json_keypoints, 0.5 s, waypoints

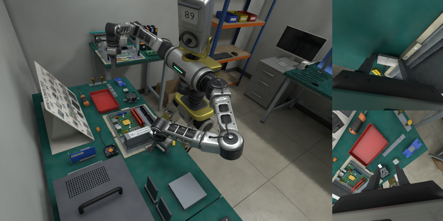R 339 -331 219, 0 0 -100, -50 -87 0, 41. L 296 201 17, -24 -14 -96, 28 -96 6, 66. Base. Camera 677 675 777, -47 -60 -64, -84 52 13
{"right": {"points": [339.0, -330.6, 339.3, 354.5, -304.4, 219.2, 323.9, -357.3, 219.3]}, "left": {"points": [325.1, 217.5, 131.9, 307.9, 160.0, 19.6, 283.5, 241.9, 14.0]}, "base": [0.0, 0.0, 0.000]}

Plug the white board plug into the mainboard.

{"right": {"points": [338.9, -330.7, 338.9, 354.3, -304.4, 218.9, 323.8, -357.4, 218.9]}, "left": {"points": [324.9, 217.5, 132.0, 304.4, 172.0, 18.8, 287.1, 229.9, 14.8]}}
